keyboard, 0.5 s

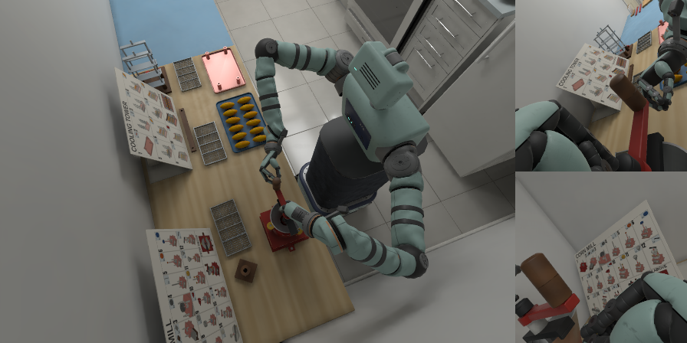R 44 846 317, 48 8 -87, -88 0 -48, 0, tips 11 33 104, 19 39 105, 3 40 105. L 73 771 187, -13 98 15, 81 19 -55, 0, tips 18 -37 67, 15 -39 104, 5 -37 62. Base. Camera 1047, -3 92 39, 100 3 0

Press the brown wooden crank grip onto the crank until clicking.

L> r43 index 0 -1 1
